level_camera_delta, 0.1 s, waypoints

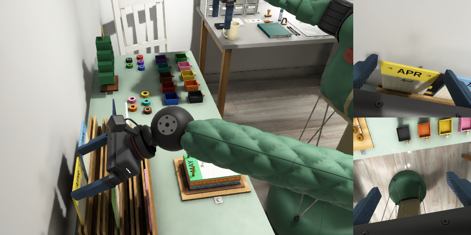R 160 370 1024, 0 100 0, -24 0 97, 110. L -189 460 403, -89 42 -14, -16 0 99, 110. Camera 684, 1 62 78, 100 -1 0

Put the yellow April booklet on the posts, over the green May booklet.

R500500500 L493515499500500499500
